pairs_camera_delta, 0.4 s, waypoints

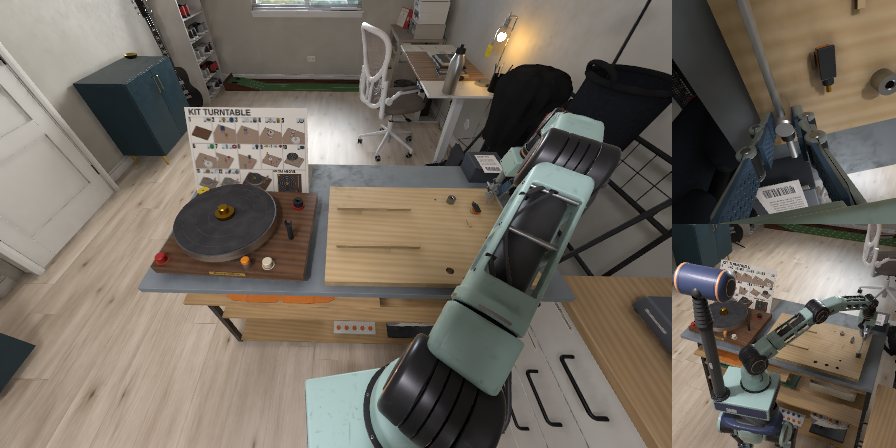R 538 -106 858, 1 46 89, -100 -1 2, 23. Base. Camera 640, 0 -67 -74

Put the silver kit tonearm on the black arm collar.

position x=-10 y=-27 z=-30 rotation rx=+0.0 ry=+0.1 rz=+0.0 grip=-9 | base forward=+0 left=+0 turn_left=+0.0
